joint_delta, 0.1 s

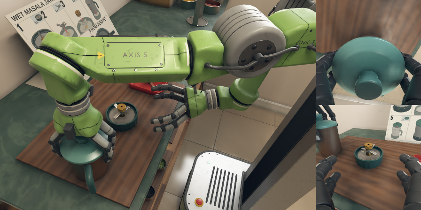R joints -73 -23 62 27 75 57 4, 402 210 76, 90 35 -27, 37 -93 0, 119, tips 18 -67 147, 18 67 147, -18 67 146, -18 -67 147. L joints 29 0 73 18 35 -110 22, 500 430 97, 0 0 -100, -97 -25 0, 92, tips 19 55 147, 18 -53 147, -18 -53 146, -18 54 146. Torso joints 840. Base. Camera 262 664 568, 20 -67 -71, -93 -35 7

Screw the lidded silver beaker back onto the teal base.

R500500500500500500500499t500501500i500500500m500500500r500500500 L500500500500500500501468t500481500i500534495m500535494r500463494 B500500500
